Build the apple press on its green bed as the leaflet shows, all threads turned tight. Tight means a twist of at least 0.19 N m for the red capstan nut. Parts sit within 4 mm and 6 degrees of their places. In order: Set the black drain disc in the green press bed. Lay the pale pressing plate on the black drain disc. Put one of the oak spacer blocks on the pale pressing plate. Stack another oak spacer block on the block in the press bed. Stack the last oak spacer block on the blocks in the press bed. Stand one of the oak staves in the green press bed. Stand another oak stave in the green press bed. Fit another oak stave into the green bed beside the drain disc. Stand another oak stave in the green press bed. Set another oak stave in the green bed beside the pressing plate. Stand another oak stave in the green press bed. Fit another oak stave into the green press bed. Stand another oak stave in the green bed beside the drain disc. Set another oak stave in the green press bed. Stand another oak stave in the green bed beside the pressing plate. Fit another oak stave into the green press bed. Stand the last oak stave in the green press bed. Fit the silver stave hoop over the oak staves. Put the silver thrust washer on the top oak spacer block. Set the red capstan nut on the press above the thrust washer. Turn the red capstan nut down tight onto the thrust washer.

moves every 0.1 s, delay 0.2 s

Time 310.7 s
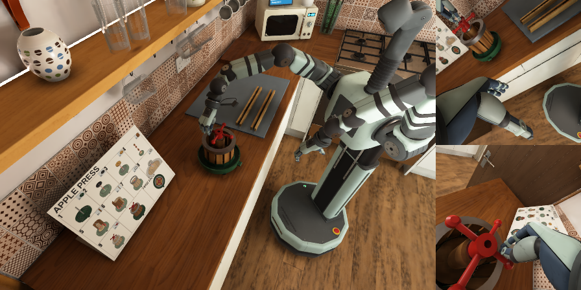C549 R487684434500600496446497416000t512536604i514544606m506536557r492534551e563617477 L592691409539592508591463482081t513510603i518411604m503411605r489410602e641584383

R502499506i501495498
R503499506
R503500506
R504499505i500496499
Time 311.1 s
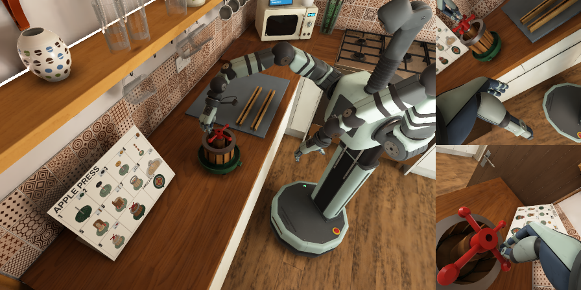C549 R488684436500600496446497416000t512535604i515543606m506536557r492534551e563617478 L592691409539592508591463482081t513510603i518411604m503411605r489410602e641584383

R504499506i500496499
R504499506t500502499
R505500506
R505500506t501501499
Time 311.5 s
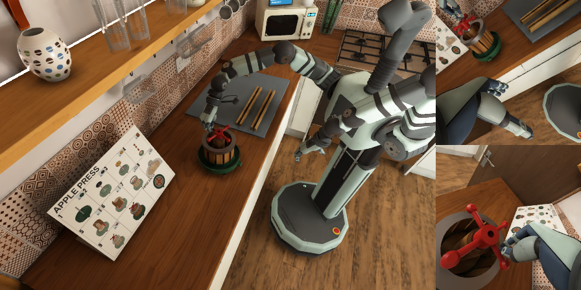C549 R488684438500600496446497416000t512537603i515545606m506536557r492534551e563615478 L592691409539592508591463482081t513510603i518411604m503411605r489410602e641584383

R506500506t501500499i501496498
R506500507
R506500506t501499500
R507501506t501499500
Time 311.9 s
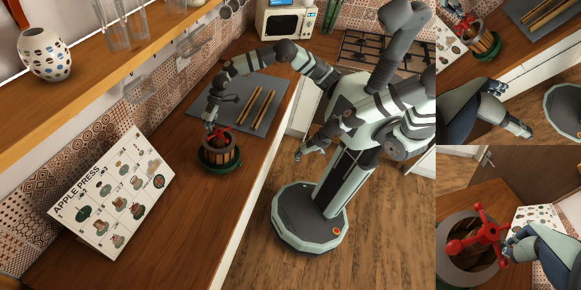C549 R490684440500600496446497416000t511538602i515544606m506536557r492534551e565614479 L592691409539592508591462482081t513510603i518411604m503411605r489410602e641584383

R507501507i500498499
R508501507
R502499501500500500500t502497500i501498499
hold
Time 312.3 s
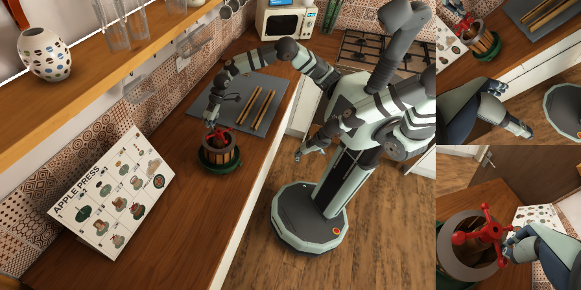C549 R491684441500600496446497416000t510539601i515544606m506536557r492534551e566612479 L592691409539592508591462482081t513510603i518411604m503411605r489410602e641584383

hold
hold
hold
hold
R501497499t501500500i500501500
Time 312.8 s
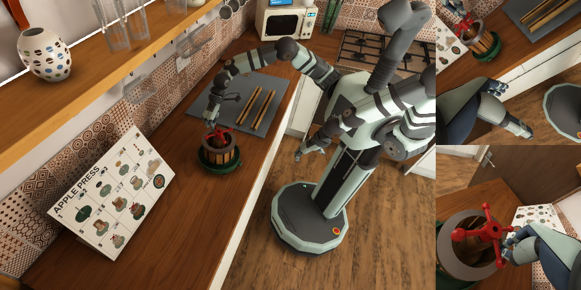C549 R491683441500600496446496416000t510535602i516542605m506536557r492534551e565613479 L592691409539592508591463482081t513510603i518411604m503411605r489410602e641584383

R499492498t501494502i500505502m500500501
R499484498t501477503i499522503m500500503r500500502
R501477498t501464502i499535502m500500505r500499504
R505471499t501466500i498533500
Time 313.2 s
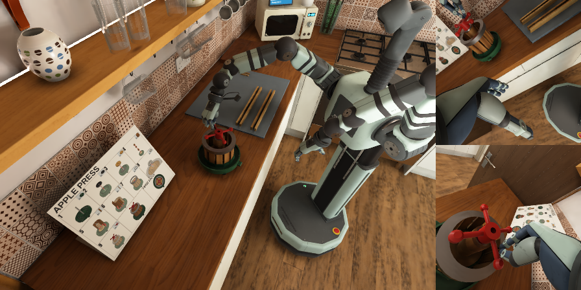C549 R490680440500600496446497416000t511528603i516546606m506536558r492534551e565612479 L592691409539592508591463482081t513510603i518411604m503411605r489410602e641584383

R509468500i498526497
R521470501t500491498i498515497r500500501
R534475502t500498499
R543478502i499505499
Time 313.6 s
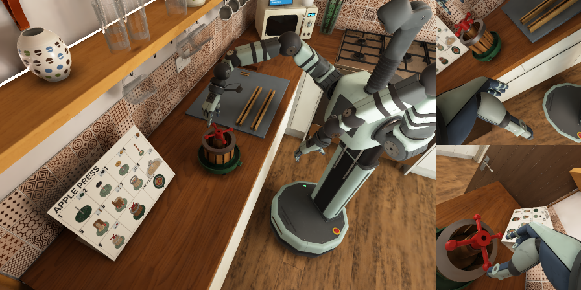C549 R494669440500600496446497416048t512496604i514578607m506536562r492533555e570606481 L592691409539592508591462482081t513510603i518411604m503411605r489410602e641584383

R547481502t500501501i499503499
R547483502500500500500
R543485503
R534488502t501501500
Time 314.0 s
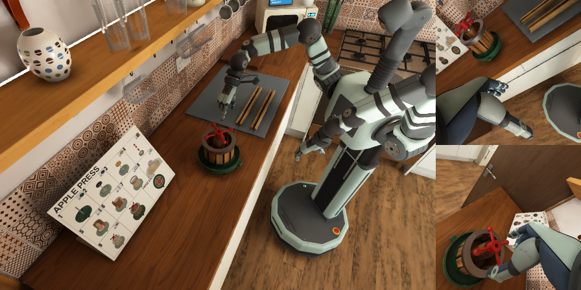C549 R512661441499600496446496416050t512496604i513581606m506536562r492534555e587593478 L592691409539592508591463482081t513510603i518411604m503411605r489410602e641584383

R524491502
R513495501t501501500i500499499
hold
hold
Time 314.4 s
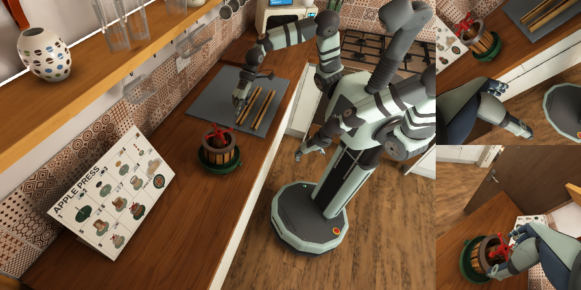C549 R522657442499600496446496416049t512497604i513581606m506536562r492534555e597588477 L592691409539592508591463482081t513510603i518411604m503411605r489410602e640584383

R501500500
hold
hold
hold
hold
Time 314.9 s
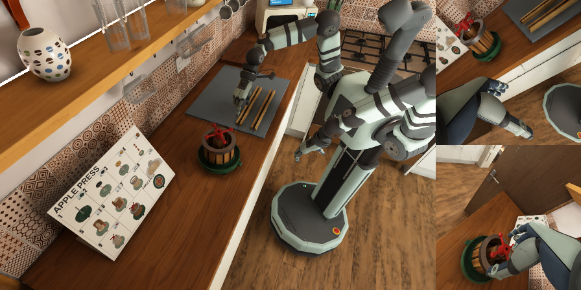C549 R522657442500600496446497416048t513498604i513581605m506536562r492534555e597588477 L592691409539592508591462482081t513510603i518411604m503411605r489410602e640584383

hold
hold
hold
hold
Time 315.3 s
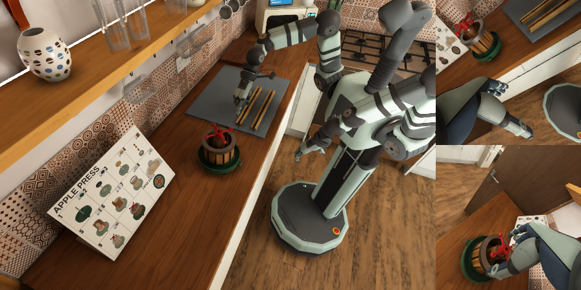C549 R523657442500600496446497416048t513498604i513581605m506536562r492534555e597588477 L592691409539592508591463482081t513510603i518411604m503411605r489410602e640584383

hold
hold
hold
hold
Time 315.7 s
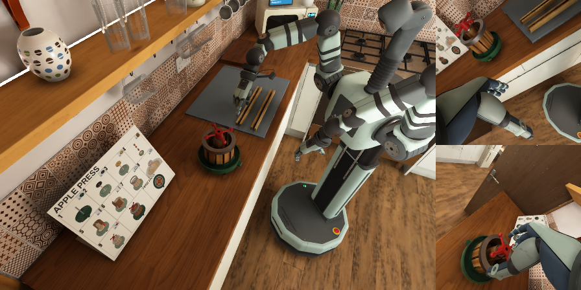C549 R523657442500600496446497416048t513498604i513581605m506536562r492534555e597588477 L592691409539592508591463482081t513510603i518411604m503411605r489410602e640584383

done
